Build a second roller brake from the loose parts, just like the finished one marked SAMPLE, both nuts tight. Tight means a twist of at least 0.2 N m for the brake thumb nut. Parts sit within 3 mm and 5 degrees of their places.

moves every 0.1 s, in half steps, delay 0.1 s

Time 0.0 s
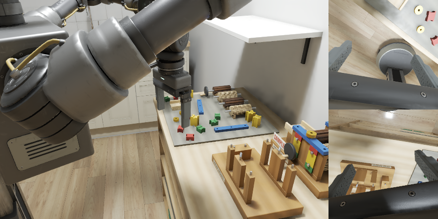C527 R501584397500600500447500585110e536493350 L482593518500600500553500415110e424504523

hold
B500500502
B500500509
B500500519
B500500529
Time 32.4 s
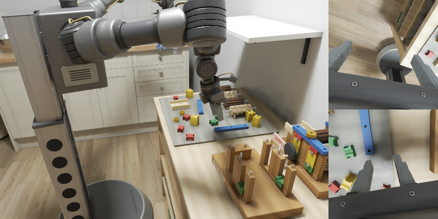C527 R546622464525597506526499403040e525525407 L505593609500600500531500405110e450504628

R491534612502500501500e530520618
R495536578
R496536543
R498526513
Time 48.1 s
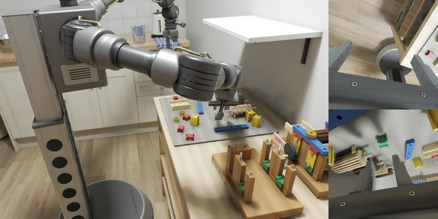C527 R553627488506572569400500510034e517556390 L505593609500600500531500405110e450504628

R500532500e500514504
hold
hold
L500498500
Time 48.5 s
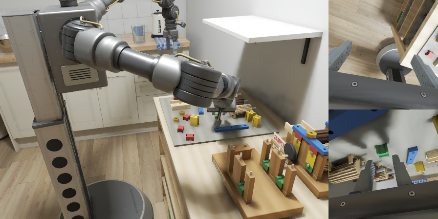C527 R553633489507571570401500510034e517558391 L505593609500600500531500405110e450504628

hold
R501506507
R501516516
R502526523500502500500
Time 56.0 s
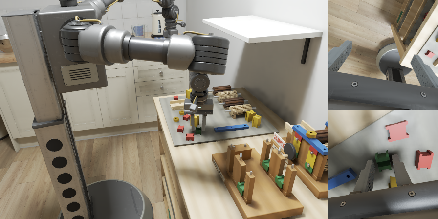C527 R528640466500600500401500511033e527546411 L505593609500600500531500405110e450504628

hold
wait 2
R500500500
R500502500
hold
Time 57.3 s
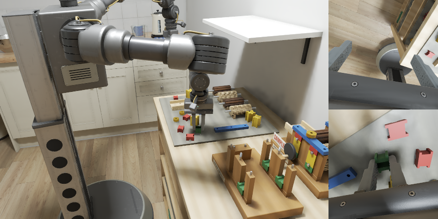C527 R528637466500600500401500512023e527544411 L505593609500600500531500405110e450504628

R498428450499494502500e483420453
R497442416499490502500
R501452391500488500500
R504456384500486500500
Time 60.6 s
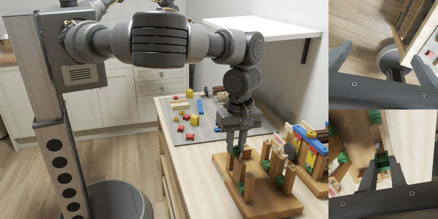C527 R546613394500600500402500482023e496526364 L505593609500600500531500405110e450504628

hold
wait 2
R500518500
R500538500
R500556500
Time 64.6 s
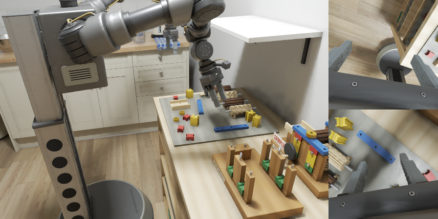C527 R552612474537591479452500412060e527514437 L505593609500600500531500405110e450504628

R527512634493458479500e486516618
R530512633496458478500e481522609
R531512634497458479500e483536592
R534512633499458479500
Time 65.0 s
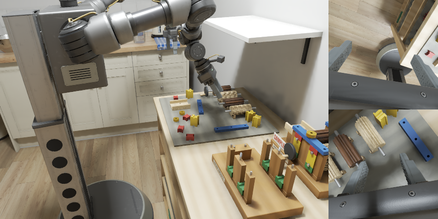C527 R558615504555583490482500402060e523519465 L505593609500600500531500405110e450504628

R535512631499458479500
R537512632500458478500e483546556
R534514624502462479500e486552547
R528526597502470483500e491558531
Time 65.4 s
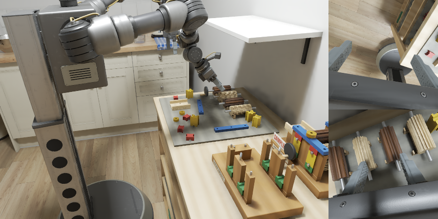C527 R564618530567574506510500400060e520528478 L505593609500600500531500405110e450504628

R521542562504480488500e496558521
R513552529503490495500e500558504
R507548508e505554494
R504528497e505534489
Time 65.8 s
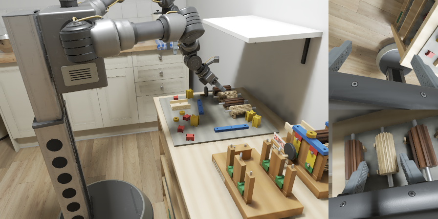C527 R566626539569571513519500402060e519537481 L505593609500600500531500405110e450504628

hold
hold
hold
hold
R513510497500502500500
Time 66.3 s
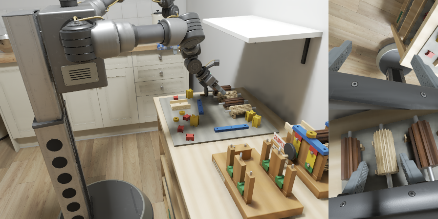C527 R567628538569571513519500402060e519541479 L505593609500600500531500405110e450504628

R524522496500506500500
R530530499
R528528503e497534501
R525526504e497540496
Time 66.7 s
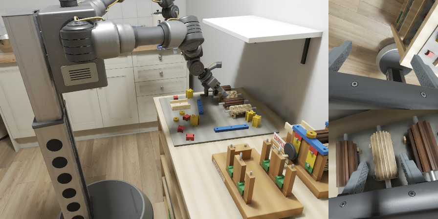C527 R570632538570571511516500401060e519545481 L505593609500600500531500405110e450504628

R521524502
R515514501
hold
hold
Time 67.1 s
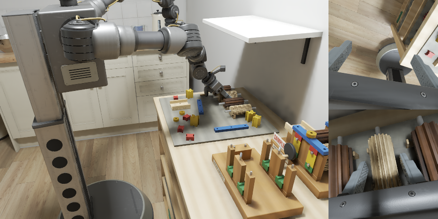C527 R575636539570571511516500401060e518551480 L505593609500600500531500405110e450504628

R498498499500500500460
R500498500500500500460
R500500500500500500460
hold
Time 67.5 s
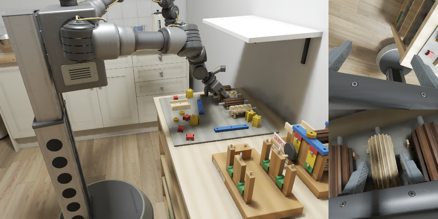C527 R575636539570571511516500401060e518551480 L505593609500600500531500405110e450504628

R498500499500500500460
R500500500500500500490
R500500500500500500490
R500500500500500500490
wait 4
R500480500
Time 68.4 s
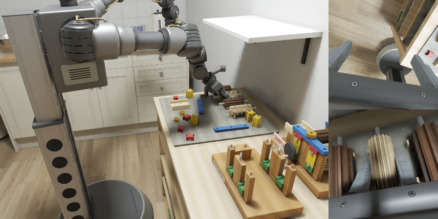C527 R575636539570571511516500401043e518551480 L505593609500600500531500405110e450504628

R500456500
R501424498
R496414494500498500500
R484428470500486500500
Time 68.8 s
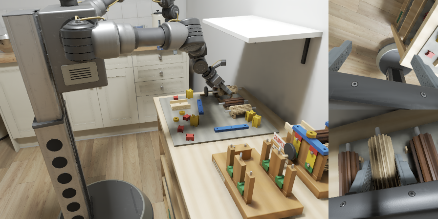C527 R575627539570571511516500401043e520545479 L505593609500600500531500405110e450504628

R469456437500472500500
R453482407500460500500
R444496389500452500500
R436504383500448500500e525482307
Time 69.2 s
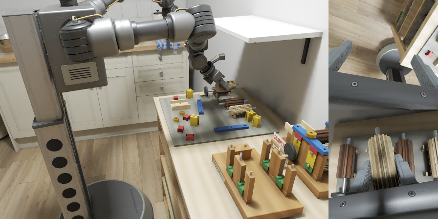C527 R568619526566571525536499407043e527534461 L505593609500600500531500405110e450504628

R433504384500446500500e509502294
R432504386501446503500e488528282
R433502384502446501500e463538278
R434504382502446501500e440542289
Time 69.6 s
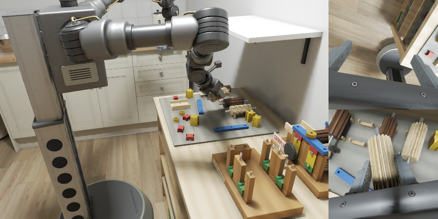C527 R555619504553571546566500425043e529533423 L505593609500600500531500405110e450504628

R434502382501446498500e422540307
R434506382500446500500
R432512386502448501500
R439520398502452501500e410524386
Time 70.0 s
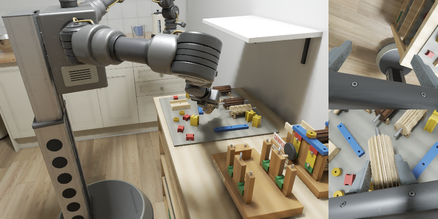C527 R542620480533571562588499453043e516540385 L505593609500600500531500405110e450505628

R451534415500460500500
R471554445500476500500
R487570473
R496570494
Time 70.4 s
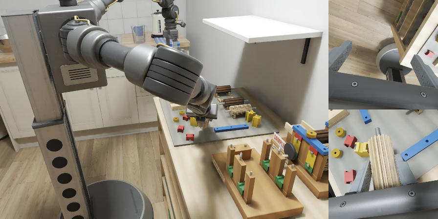C527 R534628466518571568597500474043e502544369 L505593608500600500531500405110e450504628

R500554500
R500530500
R498510499
hold
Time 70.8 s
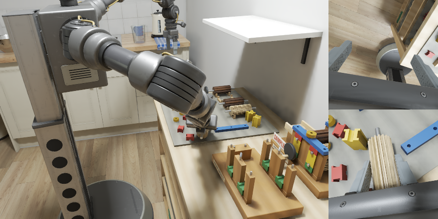C527 R533638466518571568597500474043e503550371 L505593609500600500531500405110e450504628

hold
hold
R500500500
R500504500
R500508500
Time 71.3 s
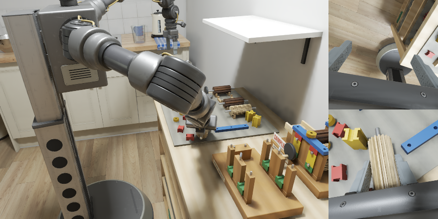C527 R533638466518571568597500474043e504551371 L505593609500600500531500405110e450504628

R500508500
R500508500
R500500500
hold
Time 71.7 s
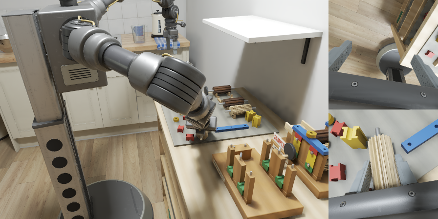C527 R533639466518571568597500474043e504551371 L505593609500600500531500405110e450504628

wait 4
R500500500500500500517
hold
hold
hold
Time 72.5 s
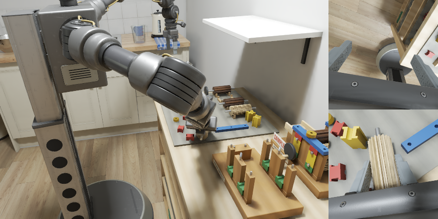C527 R533639466518571568597500474043e504551371 L505593609500600500531500405110e450504628

hold
hold
hold
hold
R498500499481500506500
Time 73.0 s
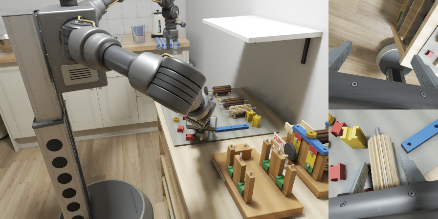C527 R533639466518571568597500474060e504551371 L505593609500600500531500405110e450504628

R498500499462500510500
R500496500446500513500
R498498499438500516500
R502496496436500517500
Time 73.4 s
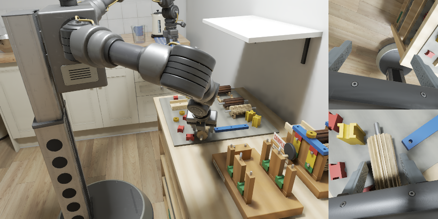C527 R533639465513587548597500474060e510546378 L505593609500600500531500405110e450504628

R503496495436500517500e577438650 Le500500500
R501496494441500515500
R500496496449500513500
R500498496467500508500
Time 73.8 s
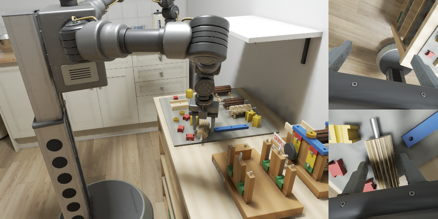C527 R533638465502599511597501475060e525535404 L505593609500600500531500405110e450504628

hold
R500500496496500500500
R499500497
hold
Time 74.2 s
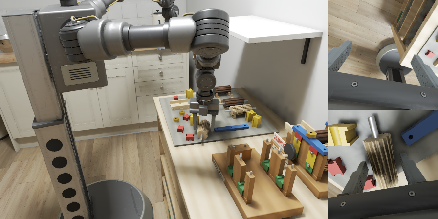C527 R533638464500600500597500475060e528533415 L505593609500600500531500405110e450504628

R499502502500500500497
R499506502500500500497
R498508499e500512496
R499506497500500500460e500510496
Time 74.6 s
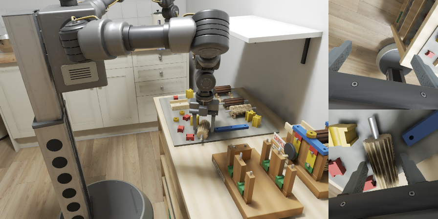C527 R533639465500600500597500475060e528533415 L505593609500600500531500405110e450504628

R501502498500500500460e500504496
R500500500500500500460e500500500
Re500500500
R500498500500500500460
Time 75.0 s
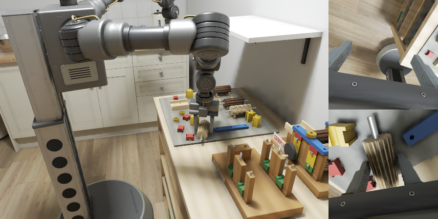C527 R533639464500600500597500475044e528535415 L505593609500600500531500405110e450504628

R500500500500500500490
R500500500500500500490
R500500500500500500490
hold
R500502500
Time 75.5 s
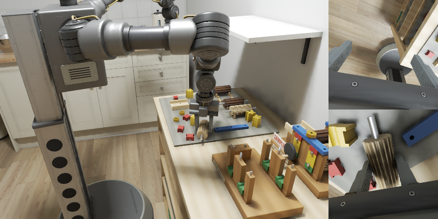C527 R533639464500600500597500475043e528535415 L505593609500600500531500405110e450504628

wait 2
R498482499
R498460499
R500432496500502500500
R499416484500506500500
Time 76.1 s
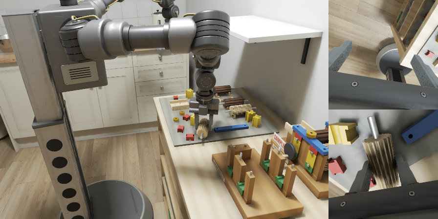C527 R533635464500600500597500474043e527530413 L505593609500600500531500405110e450504628

R501418449500518500500
R502432411500532500500
R509442388500540500500
R518442384500542500500e443468395
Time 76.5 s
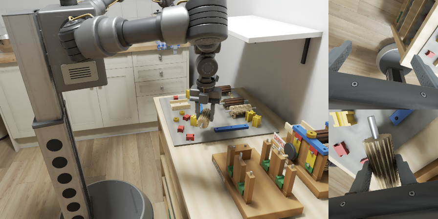C527 R533621455500600500593500464043e523523402 L505593609500600500531500405110e450504628

R526442385499542502500
R533440389499542502500
R538444389498542499500
R543452387498542499500
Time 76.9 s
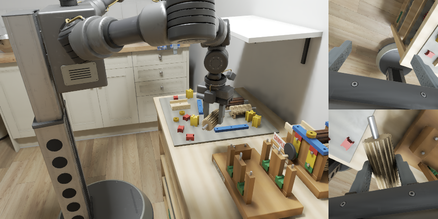C527 R539608430500600501577501436043e508518379 L505593609500600500531500405110e450504628

R549462384498544499500
R552472383500546500500e467502463
R556484383498546499500e477502475
R561492383498546499500e488502487
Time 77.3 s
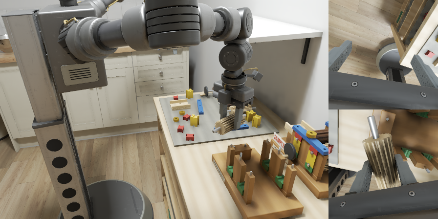C527 R547602410500600501558501418043e502519371 L505593609500600500531500405110e450504628

R562498385498544499500
R559502391498544499500
R549518411498536499500
R536534437498526499500
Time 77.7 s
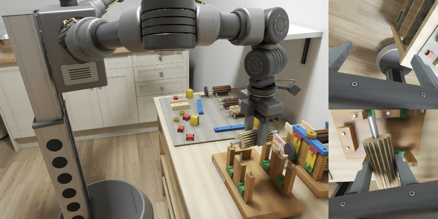C527 R558601388500600502530501405043e501520370 L505593609500600500531500405110e450504628

R521552466496514498500
R509560487
R504566497498500499500
R502566501
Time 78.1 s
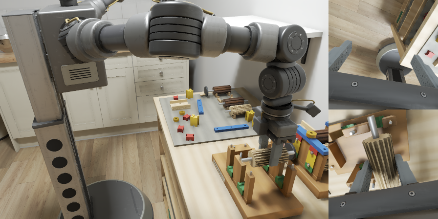C527 R563610379500600500518500402043e504524372 L505593609500600500531500405110e450504628

R500560500
R500548500
R500530500
R500516500
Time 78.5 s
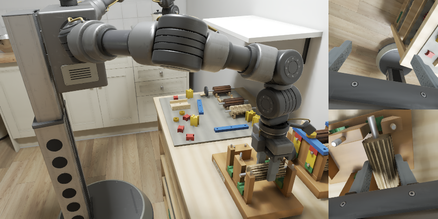C527 R563622379500600500518500402043e506530373 L505593609500600500531500405110e450504628

hold
hold
hold
R499500502
R499502502
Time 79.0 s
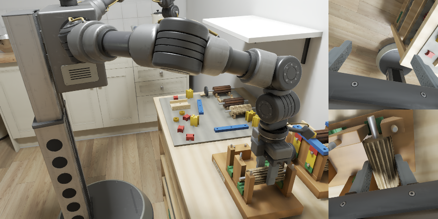C527 R563624379501600500518500402043e506531373 L505593609500600500531500405110e450504628

R499504502
R500506500
R500506500
R500506500
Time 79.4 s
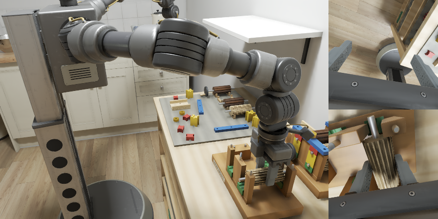C527 R563625379500600500518500402043e506532373 L505593609500600500531500405110e450504628

R500504500
R500504500
R499506502
R499508502
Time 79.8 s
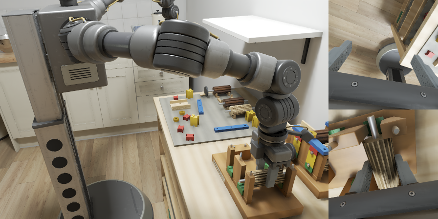C527 R563627379501600500518500402043e507532373 L505593609500600500531500405110e450504628

R500510500
R500510500e500514496
R500510500e499520497
R498510499
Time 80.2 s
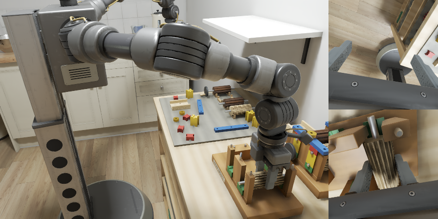C527 R563629380501600500518500402043e507534373 L505593609500600500531500405110e450504628

R498510499
R500508500
R500506500
hold
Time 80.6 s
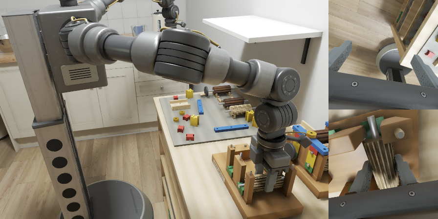C527 R563631379501600500518500402043e507536373 L505593609500600500531500405110e450504628

hold
hold
R499500502500500500510
R499500502500500500509
hold
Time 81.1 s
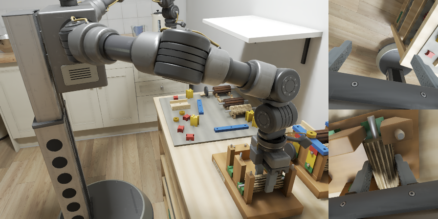C527 R563631379500600500518500402046e507536374 L505593609500600500531500405110e450504628

hold
hold
hold
R498480499
R498456499
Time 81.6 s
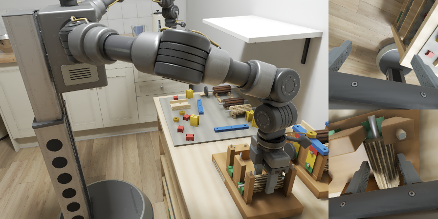C527 R563631379501600500518500402052e507536373 L505593609500600500531500405110e450504628

R500430500
R500414500
R499406502
R498406508500500500508
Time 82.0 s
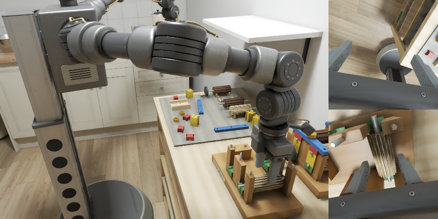C527 R563617379501600500518500402052e505529371 L505593609500600500531500405110e450504628

R491428540502500492500e479460485
R482454576503500486500e469476473
R473476607504502479500e468492471
R471486620505502476500e476502477
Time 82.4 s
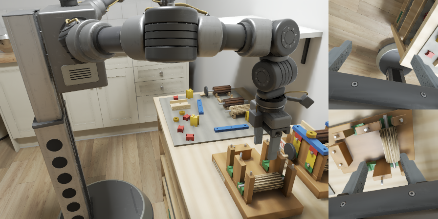C527 R561604389508600501518500402060e499524367 L505593609500600500531500405110e450504628

R472498627506502474500e491504491
R475506631506502474500e508502506
R476514629505502476500e523502521
R478520630505500476500e540502540
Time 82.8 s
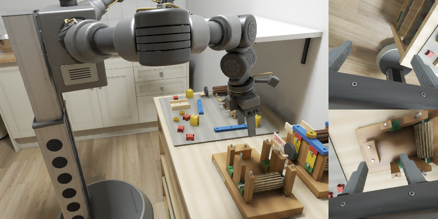C527 R556604414525597504516500401060e500524368 L505593609500600500531500405110e450504628

R480524629506500474500e551500555
R483524628506500474500
R481526627506502474500
R485526629504502475500
